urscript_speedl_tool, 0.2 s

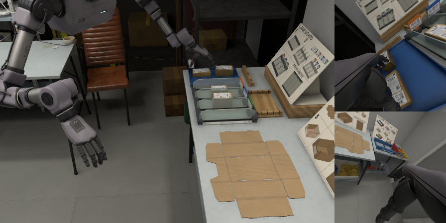R -278 746 800, 0 100 0, 79 0 -62, 96, tips 15 -12 123, 26 105 124, 5 106 125, -16 106 122, -40 102 103. L 188 946 1757, 0 100 0, -100 0 -6, 96, tips 11 23 118, 28 -123 115, 5 -118 124, -17 -118 117, -41 -108 99. Base. Camera 1016, -1 59 81, 100 2 0

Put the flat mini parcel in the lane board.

speedl(in_tool([0.000, 0.000, 0.000, 0.00, 0.00, 0.00]), a=5) # right
rq_move(0) # right
set_thumb([0.000, 0.000, 0.000]) # right
set_index([0.000, 0.000, 0.000]) # right
set_middle([0.000, 0.000, 0.000]) # right
set_ring([0.000, 0.000, 0.000]) # right
set_little([0.000, 0.000, 0.000]) # right
speedl(in_tool([-0.012, -0.007, 0.048, 0.00, 0.00, 0.00]), a=5) # left
rq_move(0) # left
set_thumb([0.000, 0.000, 0.000]) # left
set_index([0.000, 0.000, 0.000]) # left
set_middle([0.000, 0.000, 0.000]) # left
set_ring([0.000, 0.000, 0.000]) # left
set_little([0.000, 0.000, 0.000]) # left
set_base([0.000, 0.000, 0.00])
